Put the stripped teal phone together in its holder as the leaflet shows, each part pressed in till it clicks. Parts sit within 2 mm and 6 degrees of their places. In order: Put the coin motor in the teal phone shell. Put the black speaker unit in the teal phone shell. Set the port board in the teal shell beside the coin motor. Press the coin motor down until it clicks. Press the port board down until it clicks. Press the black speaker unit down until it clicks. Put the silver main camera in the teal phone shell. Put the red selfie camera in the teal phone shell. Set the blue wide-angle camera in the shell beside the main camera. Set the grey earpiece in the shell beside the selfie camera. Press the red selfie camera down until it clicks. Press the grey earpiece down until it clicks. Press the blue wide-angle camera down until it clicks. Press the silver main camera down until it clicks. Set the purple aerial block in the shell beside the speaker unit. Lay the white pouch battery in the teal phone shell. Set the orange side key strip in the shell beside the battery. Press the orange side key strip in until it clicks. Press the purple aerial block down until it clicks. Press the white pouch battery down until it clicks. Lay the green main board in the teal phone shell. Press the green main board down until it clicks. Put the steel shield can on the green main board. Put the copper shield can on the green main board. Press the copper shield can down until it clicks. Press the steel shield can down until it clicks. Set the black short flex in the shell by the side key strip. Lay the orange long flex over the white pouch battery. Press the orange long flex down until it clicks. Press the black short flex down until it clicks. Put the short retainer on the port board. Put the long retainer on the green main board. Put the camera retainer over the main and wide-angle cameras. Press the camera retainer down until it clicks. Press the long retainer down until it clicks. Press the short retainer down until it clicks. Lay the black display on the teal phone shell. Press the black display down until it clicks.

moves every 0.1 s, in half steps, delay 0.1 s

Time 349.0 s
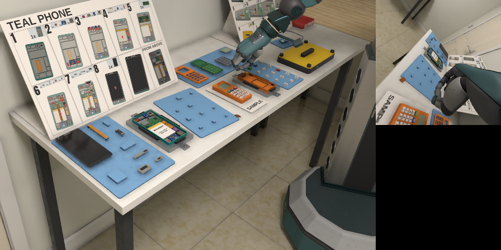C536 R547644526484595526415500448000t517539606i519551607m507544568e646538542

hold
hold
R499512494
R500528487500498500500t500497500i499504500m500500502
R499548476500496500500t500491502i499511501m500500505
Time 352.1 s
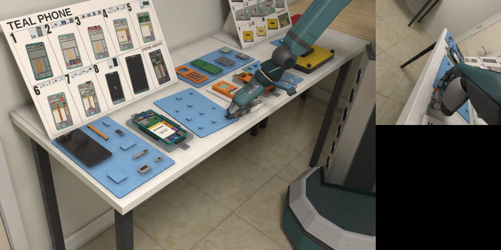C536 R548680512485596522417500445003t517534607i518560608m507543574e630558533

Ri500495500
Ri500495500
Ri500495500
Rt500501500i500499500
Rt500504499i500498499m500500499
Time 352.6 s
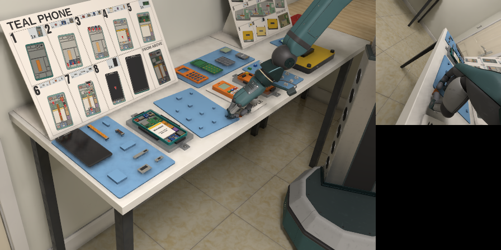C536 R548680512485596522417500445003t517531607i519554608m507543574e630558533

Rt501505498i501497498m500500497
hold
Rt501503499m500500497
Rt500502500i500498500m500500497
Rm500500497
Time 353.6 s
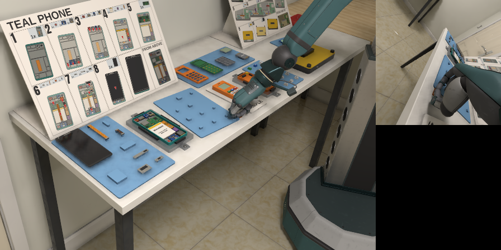C536 R548680512485596522417500445000t518538605i519550606m507544566e630559533

R500498500i500499500m500500501
R498494499
R500490500m500500502
R500484500t500502500
R500478500
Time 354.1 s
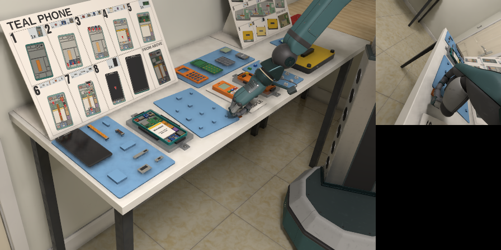C536 R548678513485596522417500445000t518538606i519550607m507544567e631558533

R500466500
R500456500t500502499m499500501
R500442500
R500440500
R500458500
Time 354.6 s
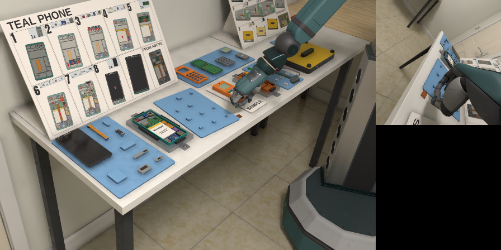C536 R548668512485596522417500444000t518538606i519550607m506544568e635552534

hold
hold
hold
R506506502
R513510503t500499500i500503500m500500502
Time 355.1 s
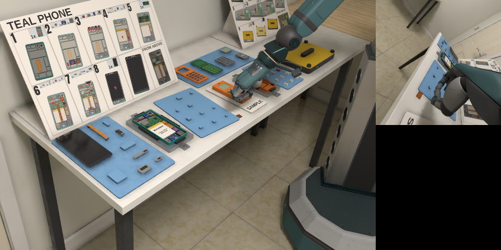C536 R548664512485596522417500444000t518538606i519550607m506544568e637549535

R515512504t500494501i499510501m500499504
R512510502t500491501i498514500m500500505
Rt500491501i498512500m500499504
Rm500500502
R500500500t500498499m500500502
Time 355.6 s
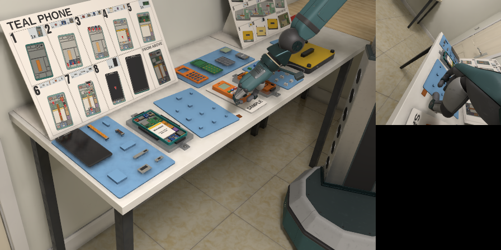C536 R551667513485596522417500444009t518530607i518564607m506543573e637549535

hold
hold
B504500498
B510500494
B519500490
B527500487
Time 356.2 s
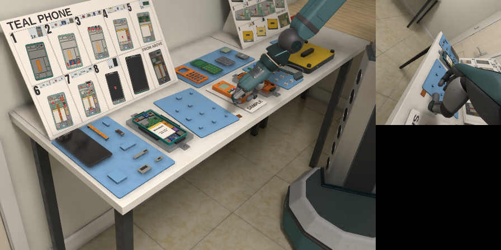C536 R549666513486596522416500446011t518529606i517566608m506543574e636549533

B534500484
B541499480
R499500502500502500500 B548499476
B554499473
R500500500 B560499470
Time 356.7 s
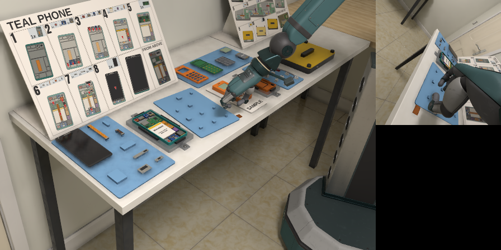C536 R540666505487596523412500452011t518529606i517566608m506543574e629549521

R500500500500500500500 B564498466
B568498464
B572498462
B575497461
B576497459
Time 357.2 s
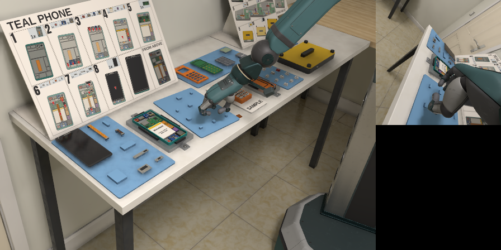C536 R524666493490596525407500463011t518529606i517566608m506543574e615549498

R500500503 B577497460
B576497462
B575497461
B573497462
B571498464
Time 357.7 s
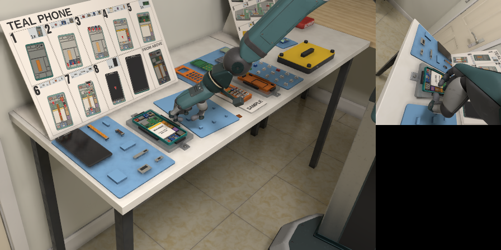C536 R504666483494596526403500477011t518529606i517566608m506543574e594549475

B568498466
B563498467
B559498468
R500500500 B553498473
B547499477
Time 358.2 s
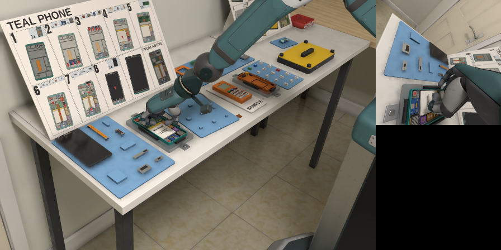C536 R486667476497596526401500489011t518529606i517566608m506543574e574549457

B539499480
B532499484
R500500500 B524499487
B517499492
R501498498 B509500496
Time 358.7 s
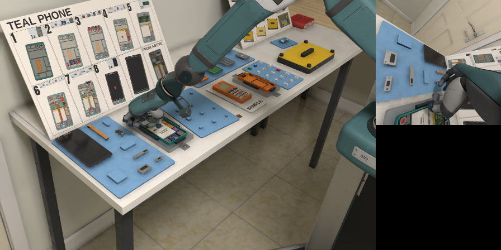C536 R475667473499596526400500495011t518529606i517566608m506543574e561549448

hold
hold
hold
hold
hold
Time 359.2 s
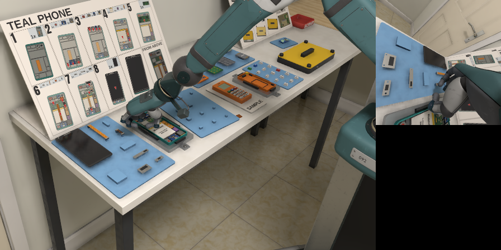C536 R475666472499596526400500495011t518529606i517566608m506543574e560548446

hold
hold
hold
R514500509497504500500i500499500
R533500519497510500500
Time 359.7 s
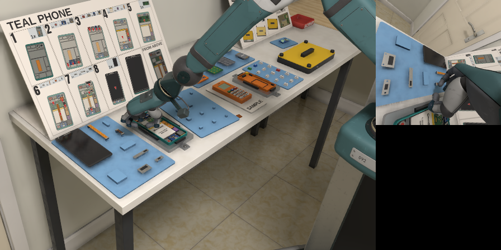C536 R475666472499596526400500496011t518529606i517566608m506543574e560548447

R556502533494516501500
R572504541493522502500
R586504550492526501500
R595504555492528501500
R597502559490530502500
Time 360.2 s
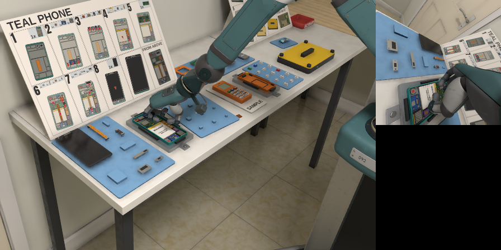C536 R492667481502598520401499513010t518529606i517565608m506543574e566544450

R597502559490532502500
R597504559490534502500
R597506559490534502500
R595504560490534502500
R598504560492536504500
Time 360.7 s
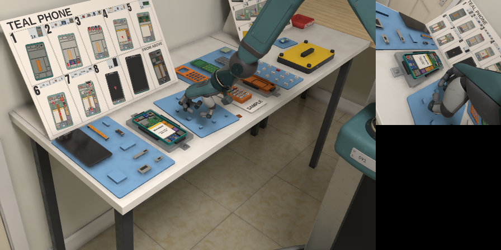C536 R516668495503599511409498542010t518529606i517565608m506543574e575538457

R597504559492536504500
R595504557493534502500
R592504558493534502500
R589504555493536505500
R586508550493534505500
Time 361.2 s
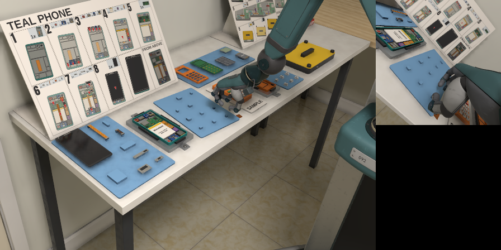C536 R539669508502600503426499568010t518529606i517565608m506543574e585536464

R575516544495528503500
R548526529497518500500
R523532516
R508524506
hold
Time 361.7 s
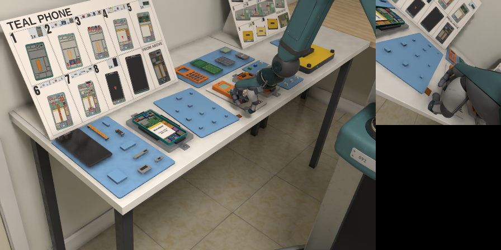C536 R551675515500600500439500580010t518529606i517565608m506543574e589538472

hold
hold
R493512496500498500500
R488524493500496500500
R488528493500496500500
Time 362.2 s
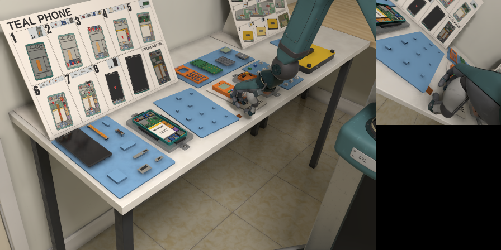C536 R551677515500600500439500579010t518529606i517565608m506543574e588539473

R494524495
R497518497
R498512499
R500506500
hold
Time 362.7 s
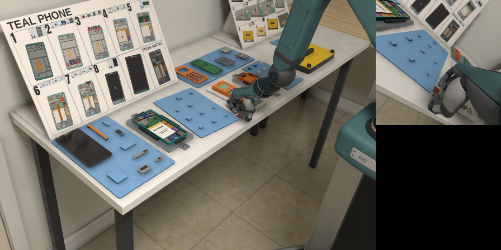C536 R550681514500600500438500578010t518529606i518565607m506543574e585543476

R501504498
Rt500505501i501496501
hold
Ri500496501
Ri500496501
Rt500502500i500496501
Rt500501500i500498500
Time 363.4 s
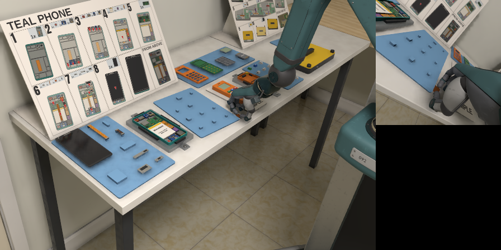C536 R550681514500600500438500578004t518533607i518561607m506543575e585543476

Rt500499499i500499499m500500499
Rt500501498i500497498m500500497
hold
R501502498t500503499m500500497
R501500498m500500497
Rm500500497
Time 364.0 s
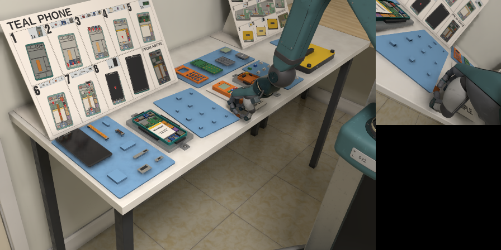C536 R550681514500600500438500578004t518533606i518560607m506543572e585544476

Ri500496499m500500497
R500496500
R500492500m500500497
R500484500
R502476501
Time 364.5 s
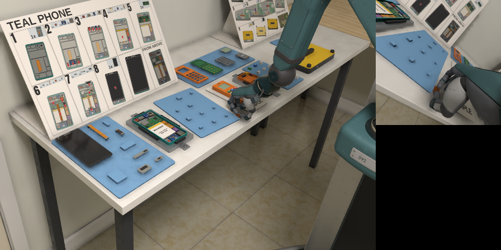C536 R550680514500600500438500578004t518533606i518560608m506543567e585543475

R500466500m500501498
R500458500
R501454498
R500456500
R500472500
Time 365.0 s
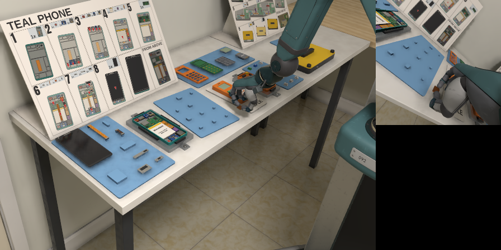C536 R550672514500600500438500578004t518533606i518560608m506544564e590536470

hold
hold
hold
B497500503
B488500513
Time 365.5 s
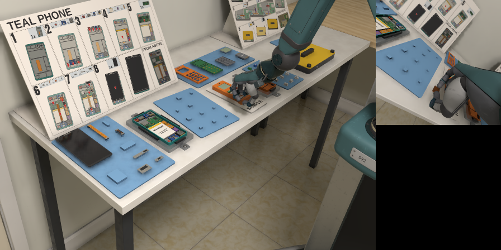C536 R550668514500600500438500578004t518533606i518560608m506544564e592534467

B475499526
R502500501 B461499540
B450498550
B441497559
B436496565
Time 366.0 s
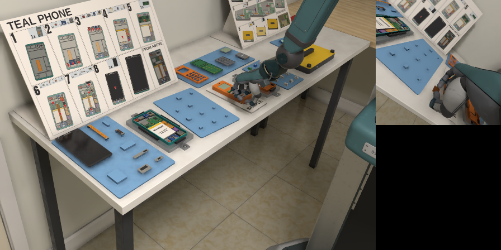C536 R552668515500600500430500571004t518533606i518560608m506544564e598534474

R500500500 B433496566
R498500499500498500500 B434496565
B438497562
B446497555
B456498545
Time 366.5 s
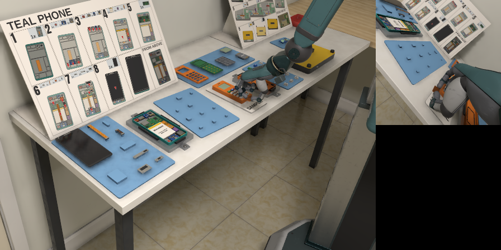C536 R557668520500600500415500553004t518533606i518560608m506544564e611534490

R498500499 B467499533
B481499518
R500500500
R500500500500502500500
R500500500
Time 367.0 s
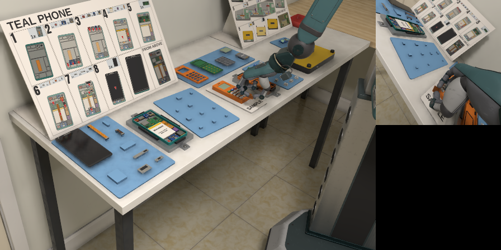C536 R558668523500600500410500544004t518533606i518560608m506544564e616534499

R502500501500500500500
hold
hold
hold
hold
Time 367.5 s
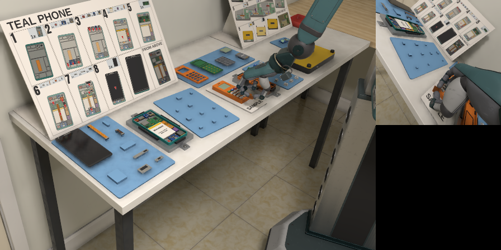C536 R558668523500600500410500544004t518533606i518560608m506544564e616534499

R488500493500496500500
R474502481500494500500
R456504469500490500500
R442504460500486500500
R430504453500482500500
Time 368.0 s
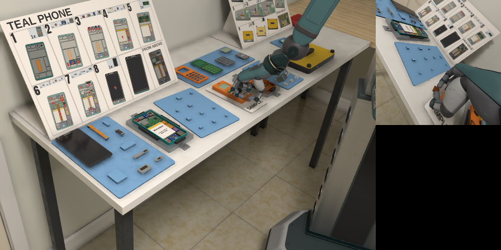C536 R552669519500600500408500539004t518533606i518560608m506544564e614535497

R422504447500482500500
R425510446500484500500
R436516452499486502500
R459526469
R478532482500496503500
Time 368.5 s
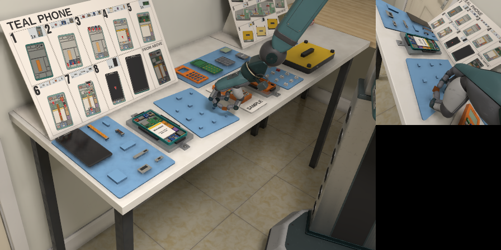C536 R535671507501600500403501526004t518533606i518560608m506544564e605541492

R494530492
R498524496
R500514500500500500500
R500504500
hold
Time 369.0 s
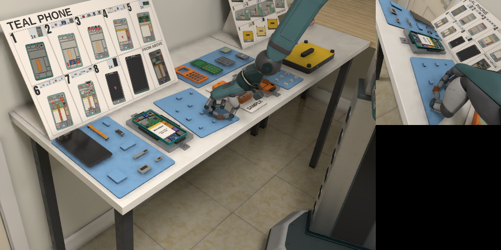C536 R533677506500600501403500525004t518533606i518560608m506544564e600546492

hold
R501504498
R501510498499502502500
R500512500
R500510500
R500506500
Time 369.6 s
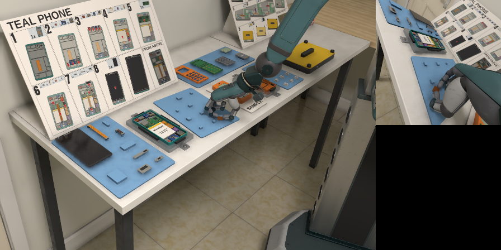C536 R533679506499600500403499526004t518533606i518560608m506544564e599547492

hold
R500502500
Rt500502499
Rt500501500i500499500
Rt500499500i500501500
Rt500496501i500504500
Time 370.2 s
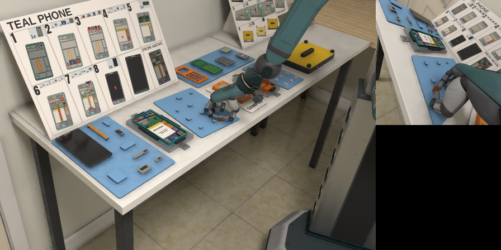C536 R533680506499600500403499526004t518533607i518560608m506544564e598547493

Rt500496500
Rt500498500i499504500m500499504
Rm500500506
R500492500m500499507
R502484501m500500506
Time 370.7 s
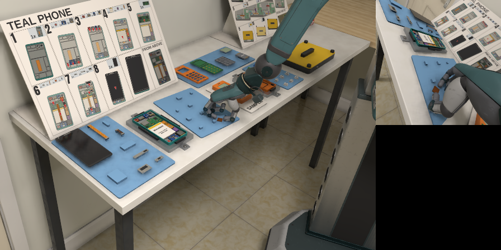C536 R533680506499600500403499526009t518529607i518564608m506544568e598547493

R506472502
R509464502498502499500
R513456503m500500501
R516456503m500500501
R510470503500500500500
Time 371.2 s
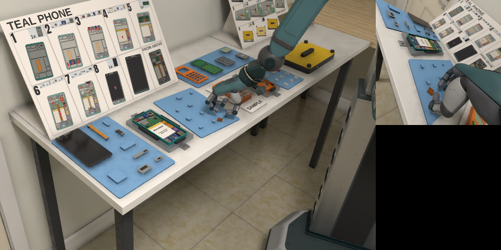C536 R535673506500600500404500527010t518529607i517565608m506543573e603542492

hold
hold
hold
B501500500
B509500500
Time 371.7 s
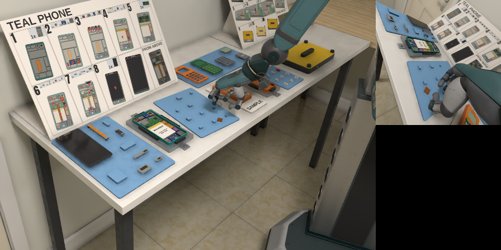C536 R536669507500600500404500527009t518529607i517565608m506543574e606539491

B523500500
B539500504
B550501511
R501500498 B557502511
B557502509
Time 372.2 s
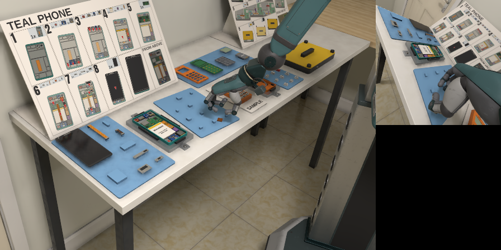C536 R531669496500600500404500529009t518529607i517565608m506543574e601539479

B552502506
B541502505
B526502504
B511502501
B507502493
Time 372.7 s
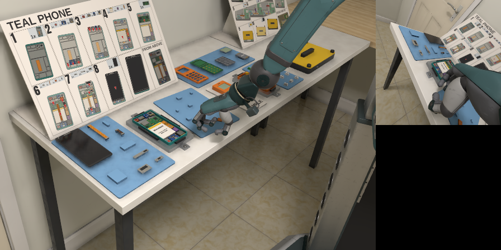C536 R523669471500600500404500527009t518529607i517565608m506543574e593539456

B512501483
B521501472
R498500496 B529501464
R500500503500500500500 B536500455
B543499445
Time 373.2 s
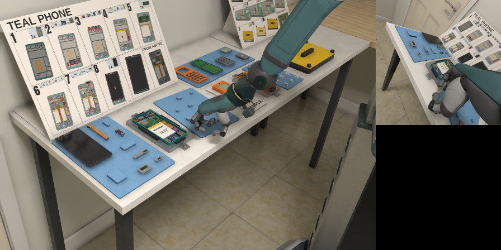C536 R522669472500600500405500532009t518529607i517565608m506543574e591539452

B550498438
B557498433
B562497427
B566496421
R500500503 B569495416
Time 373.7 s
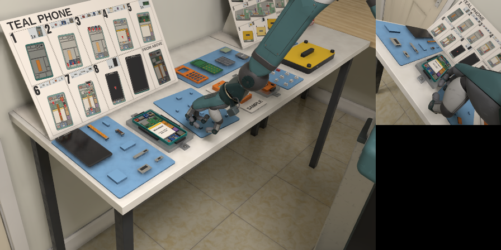C536 R517669476500600500414500552009t518529607i517565608m506543574e580539442

B572495414
B574494412
B576494410
B575494410
B574494412
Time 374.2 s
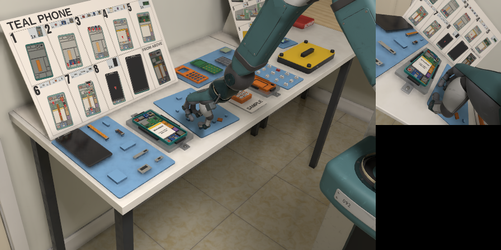C536 R513669483500600500434500575009t518529607i517565608m506543574e563539432

B573494414
B571494418
B567495423
B562495428
B557496434
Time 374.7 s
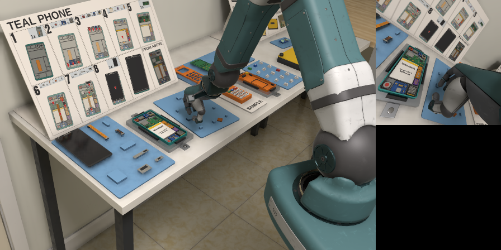C536 R510669491500600500459500591009t518529607i517565608m506543574e543539427

B552496441
R500500500 B545497450
R500500500 B538497458
B531498466
R500500500 B523498476
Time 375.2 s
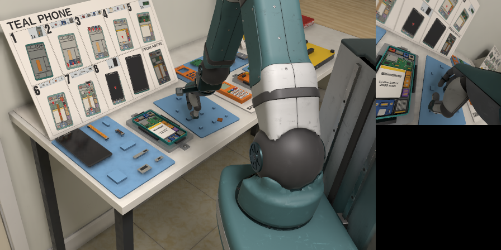C536 R510669497500600500479500598009t518529607i517565608m506543574e529539428

B515499486
R500500500 B507499493
hold
hold
hold
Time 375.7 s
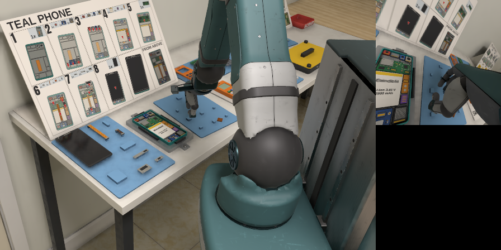C536 R509669498500600500483500599009t518529607i517565608m506543574e525539428

hold
hold
hold
hold
hold
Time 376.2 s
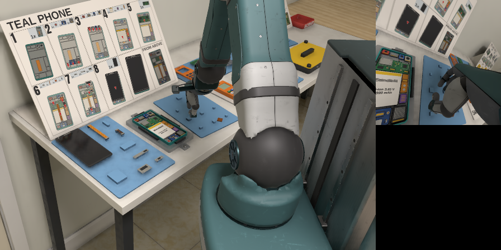C536 R509669498500600500484500599009t518529607i517565608m506543574e525539428

R513500503500504500500t500499500i500501500
R531500507500508500500
R551502511499514502500
R565502515500518503500
R580502519500522503500
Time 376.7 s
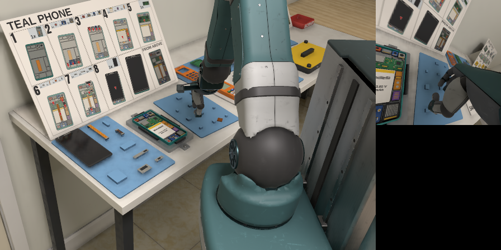C536 R515669499499600500489500599011t518529607i517566608m506543574e527539429

R592504521500524503500
R586508519500522503500
R571512514500518503500
R545520508500510500500
R522526505500504500500
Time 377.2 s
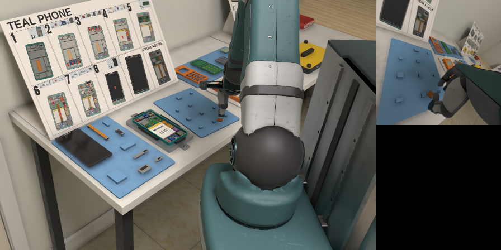C536 R534671504496600500508500600011t518529607i517566608m506543574e536541431

R509520502
hold
hold
hold
R489512501500498500500
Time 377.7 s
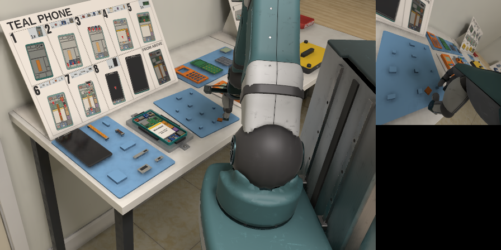C536 R537674504496600500510500600011t518529607i517566608m506543574e538544434

R480524502500496500500
R483528502500496500500
R490524502
R497518500
R497512500
